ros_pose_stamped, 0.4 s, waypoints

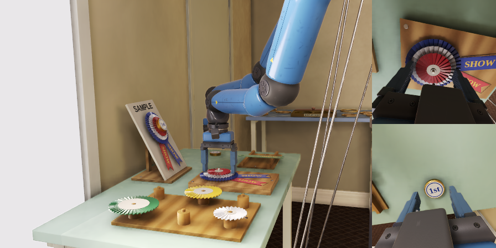R 473 -545 42, 0 0 -100, 99 -11 0, 66. L 379 -139 49, 0 0 -100, -99 11 0, 88. Base. Camera 143 1074 375, 27 -95 -14, -96 -27 -4
right_pose: {position: {x: 0.4725, y: -0.5454, z: 0.0425}, orientation: {x: -0.744, y: -0.668, z: -0.001, w: 0.000}}
right_gripper: {position: 0.0659}
left_pose: {position: {x: 0.3787, y: -0.1389, z: 0.0492}, orientation: {x: -0.668, y: 0.744, z: 0.001, w: 0.001}}
left_gripper: {position: 0.0878}
base: {forward: 0.0000, left: 0.0000, turn_left: 0.000}

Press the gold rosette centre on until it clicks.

right_pose: {position: {x: 0.4728, y: -0.5457, z: 0.0148}, orientation: {x: -0.744, y: -0.668, z: -0.001, w: 0.002}}
right_gripper: {position: 0.0259}
left_pose: {position: {x: 0.3830, y: -0.0989, z: 0.0902}, orientation: {x: -0.668, y: 0.744, z: 0.000, w: 0.001}}
base: {forward: 0.0000, left: 0.0001, turn_left: 0.000}
